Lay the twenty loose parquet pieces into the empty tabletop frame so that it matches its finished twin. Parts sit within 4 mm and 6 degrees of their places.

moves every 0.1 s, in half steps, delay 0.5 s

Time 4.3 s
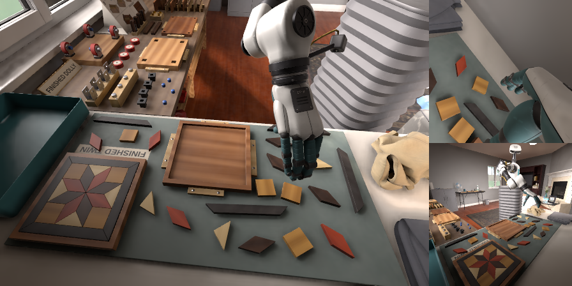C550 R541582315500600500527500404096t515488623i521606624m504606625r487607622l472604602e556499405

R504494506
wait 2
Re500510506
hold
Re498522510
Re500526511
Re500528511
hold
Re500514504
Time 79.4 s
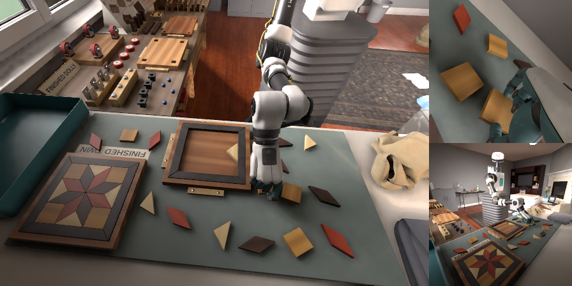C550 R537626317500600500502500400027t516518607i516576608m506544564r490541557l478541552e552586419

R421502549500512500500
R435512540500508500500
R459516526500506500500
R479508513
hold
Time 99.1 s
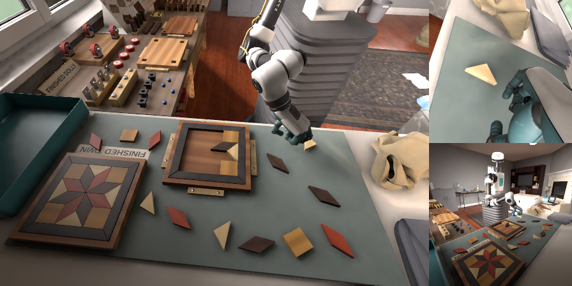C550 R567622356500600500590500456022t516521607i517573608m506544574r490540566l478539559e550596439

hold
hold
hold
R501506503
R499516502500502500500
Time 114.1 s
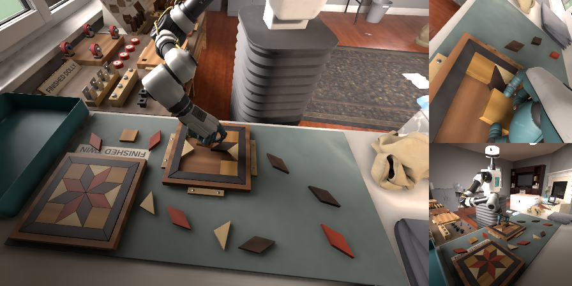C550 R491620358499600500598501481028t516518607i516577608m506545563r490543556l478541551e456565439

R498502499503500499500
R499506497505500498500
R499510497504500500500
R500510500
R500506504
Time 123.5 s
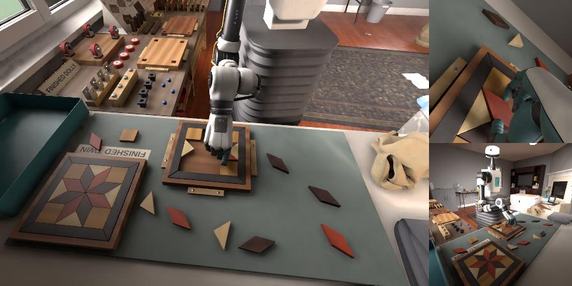C550 R509626342501600500491500400018t516524607i517569608m506545563r490543556l478542551e514604441

Rm500498507l501498506
Rt501500499m500498508r500499506l500499503
R502492501m500500506l501498503
R502484501m500500504r500500502l501498503
R497476492499506502500r500500502
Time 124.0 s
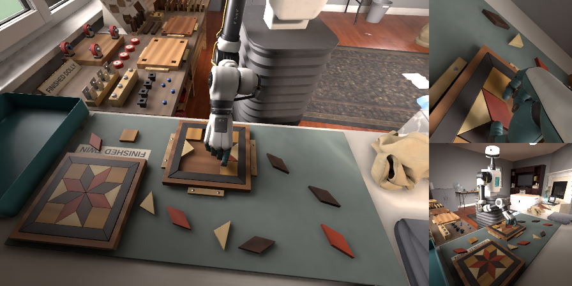C550 R509626342501600500491500400024t516520607i516573608m506545563r490542556l478542551e514604441

R485474479499516502500r500500502
R468480452500532500500m500500501r500500502l500500501
R448488422500550500500r500500502l500501501
R435494401500564500500
R430496392499570502500
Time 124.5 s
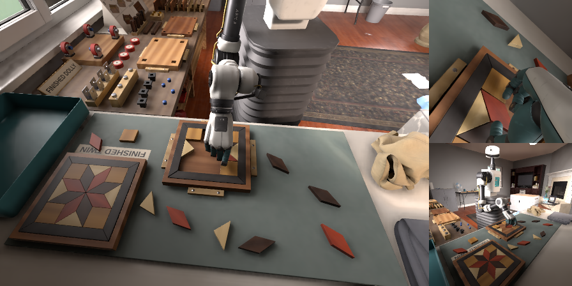C550 R509624342501600500490500400023t517521606i516573608m506543573r490541563l479538558e514604440

R428494392499572502500
R429494394499570502500
R433494400499566502500
R440496410501560503500
R451504425499550502500r500499500
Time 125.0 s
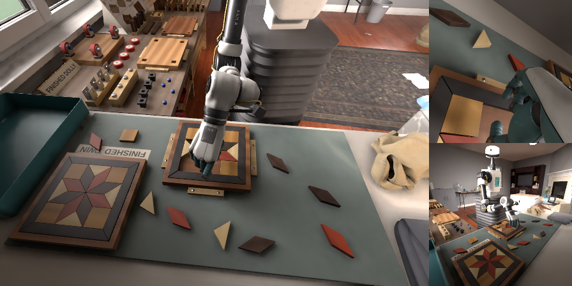C550 R499622326501600500457500410023t517521606i516573608m506543574r490541566l479539559e514602427

R465518448499536502500
R479524472499522502500
R492516488
hold
hold
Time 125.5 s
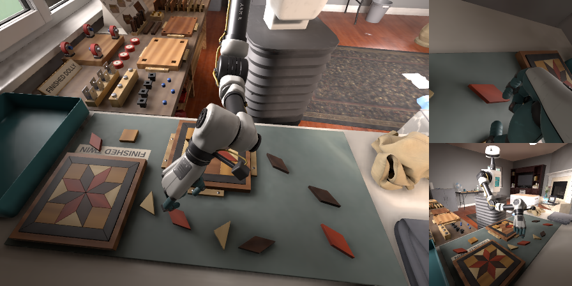C550 R481622301501600500415501447023t517521606i516573608m506543574r490541566l479539559e516585393

hold
R501506503
R502516501
R502524501
R502520501
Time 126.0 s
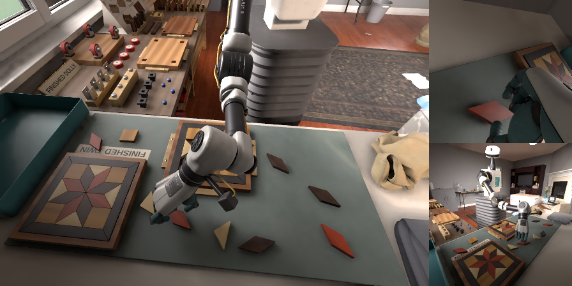C550 R478626297500600500410500456023t517521606i516573608m506543574r490540566l479539559e517580388

hold
R501502503
hold
Rt501505500i501495499
hold
Rt500504500i500495500
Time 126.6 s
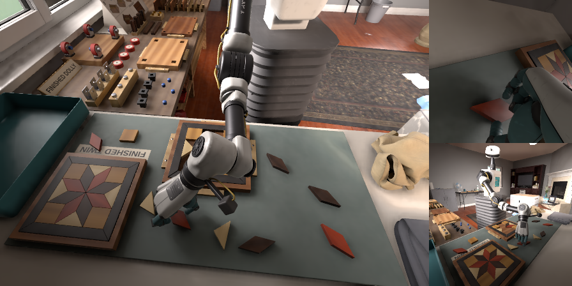C550 R478630297500600500410500456023t517521606i516573608m506543574r490540566l479539559e517580388

Rt499499500i500499500
Rt500502499i501496499m500500498r500501499l500500499
Rt500506498i501494497m500500497r500500497l501500497
Rt501507498i501493497m500500497
Rt501509498i501492497m500500497r500500497
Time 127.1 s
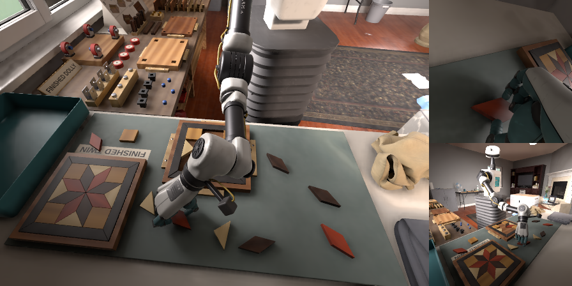C550 R478631297500600500410500456018t517523606i517570608m506543574r490540566l479539559e517580388

Rm500500497r500500497l501500498
Rm500500497l500500498
Rm500500497r500500497l500500498
R501494503m500500497r500500497l500500498
R501478503
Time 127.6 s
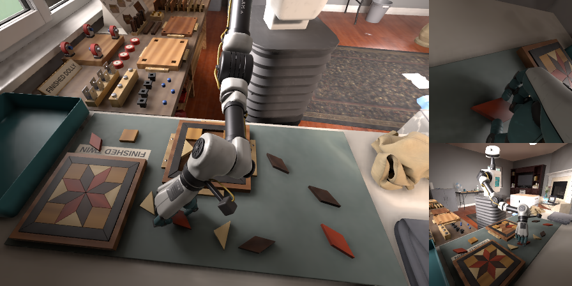C550 R478631297500600500410500456018t517523606i517569607m506544571r490540563l479539557e517580388

R502460505499502502500m500500497r500501498l500501498
R504442517499504502500
R509440536500508500500
R514454571500510500500m500501498r499501499l500501499
R518478601500512500500
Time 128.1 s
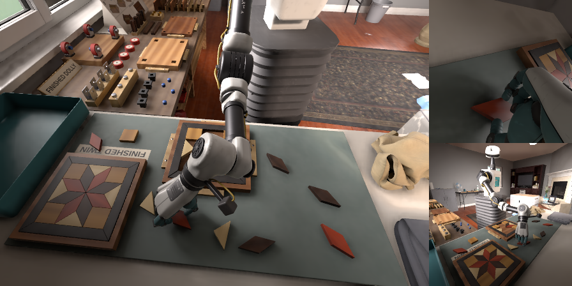C550 R478630297500600500410500456018t517524607i517569608m506544567r490540559l479539554e517580388

R522494622
R523498625501500498500r500501499l500501499
R525498626503490499500
R524498627502480501500
R524498627502472501500
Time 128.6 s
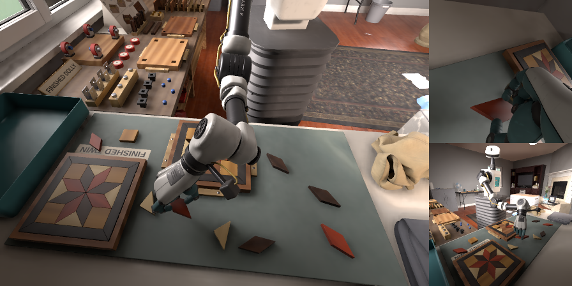C550 R480620303500600499409499460018t517524607i517569608m506544564r490541557l479540552e517584392

R522500624500466500500
R519510604501464498500
R515518578502470501500
R510516543502480501500
R506506518
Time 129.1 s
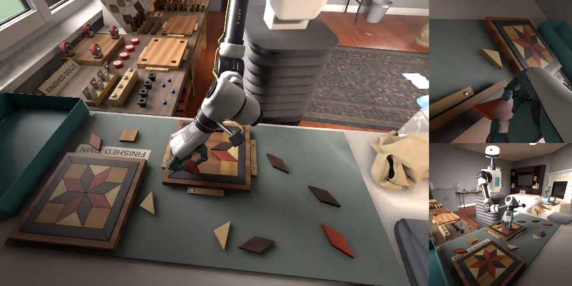C550 R485620332500600499410499457018t517524607i517569608m506545563r490542556l478542551e515599418

hold
hold
hold
R500502500497502497500
R497508501496502494500
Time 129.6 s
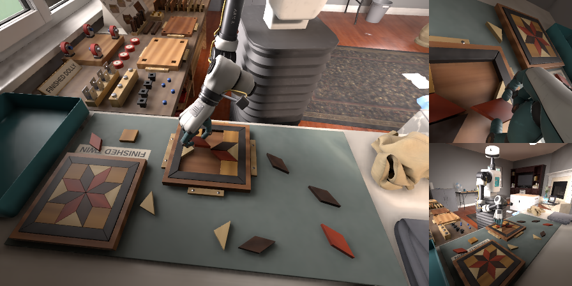C550 R489623354500600500423499436018t517524607i517569608m506545563r490542556l478542551e511603445

R497514501
R497512501
R499508502
R499502502499502502500
R499500502
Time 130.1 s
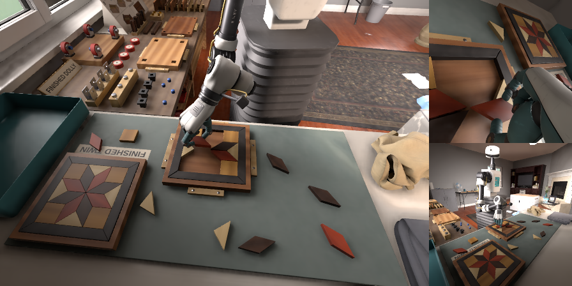C550 R489623354500600499423500436018t517524607i517569608m506545563r490542556l478542551e510603445

hold
hold
Rt500504498i501496499
Rt499500500i500499500
Rt500498500i500502500
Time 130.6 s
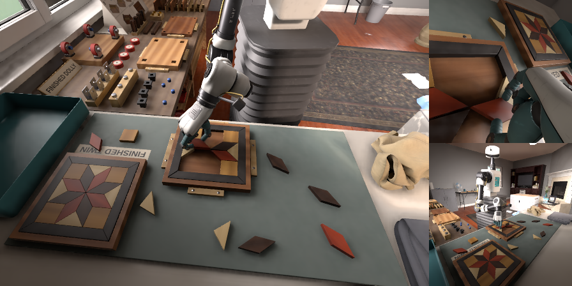C550 R488626354502600498422500437018t517524607i517569608m506545563r490542556l478542551e508603447

Rt499496501i499504500
Rt500497500
hold
Ri500501500
hold
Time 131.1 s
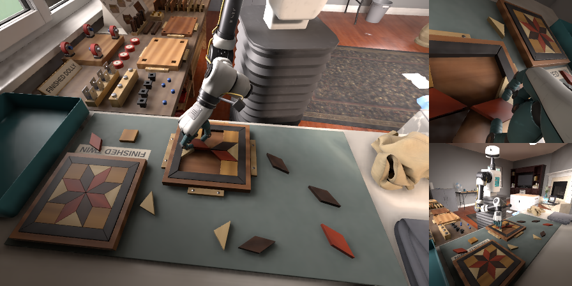C550 R488626354502600498422500437018t517523607i517569608m506545563r490542556l478542551e508603447

R502492501
R502484501
R502466501m500499502r500499502l500499501
R502448501m500499506r500499504l500498504
R502448501t499501499m500498507l501497504
R502468501m500499507r500499506l501499505
Rm500500506
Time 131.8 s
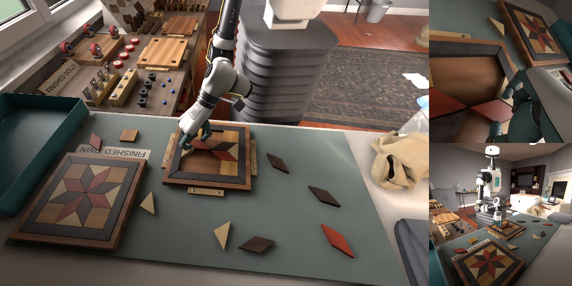C550 R488626354502600498422500437024t517520607i517573608m506545563r490542556l478542551e508603447

Rm500501504r500500504l500500503
Rr500500502
Ri500501500r500500502l500500502
Rt513506503i499509504m500500506r500500502l501500501
Rt537524501i500528509m498510531r500499516l501499506
